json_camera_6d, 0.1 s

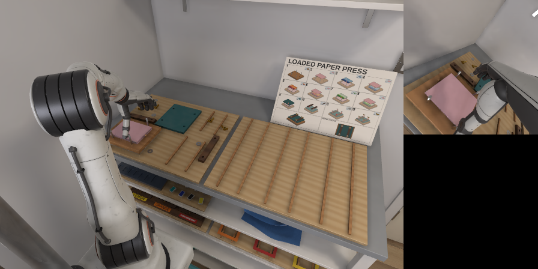R -290 -56 1073, 5 75 65, 21 -65 73, 136, tips 21 -35 164, 30 166 166, 6 166 168, -18 166 162, -40 160 136. Base. Camera 742, -5 -75 -66
{"arm": {"position": [-0.290, -0.056, 1.073], "rotation": [-0.977, -0.098, 0.191, 0.208, -0.649, 0.732], "gripper": 0.136, "thumb": [0.021, -0.035, 0.164], "index": [0.030, 0.166, 0.166], "middle": [0.006, 0.166, 0.168], "ring": [-0.018, 0.166, 0.162], "little": [-0.040, 0.160, 0.136]}, "base": [0.000, 0.000, 0.000]}

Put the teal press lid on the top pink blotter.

{"arm": {"position": [-0.269, -0.057, 1.078], "rotation": [-0.997, -0.004, 0.074, 0.058, -0.661, 0.748], "gripper": 0.136, "thumb": [0.021, -0.031, 0.166], "index": [0.030, 0.160, 0.170], "middle": [0.006, 0.161, 0.171], "ring": [-0.018, 0.162, 0.165], "little": [-0.040, 0.158, 0.139]}, "base": [0.000, 0.000, 0.000]}
